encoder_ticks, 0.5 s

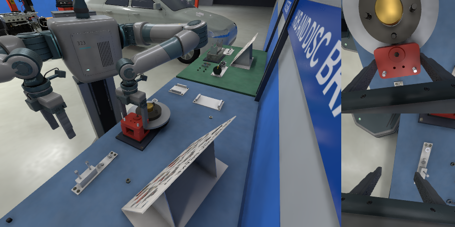R joints 94 59 -87 137 -83 93 -35, 419 -270 179, 0 0 -100, 92 39 0, 90. L joints 99 17 -106 120 -89 74 35, 456 7 107, 0 0 -100, 92 39 0, 112. Torso joints 682. Base. Camera 1006 -225 607, -61 50 -62, 62 78 2
3121,2724,1062,3612,1100,3107,1651,90,3179,2238,847,3412,1039,2895,2442,112,682,0,0,2048

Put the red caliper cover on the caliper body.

3119,2721,1060,3611,1096,3105,1653,90,3181,2239,849,3412,1044,2897,2440,126,682,0,0,2048
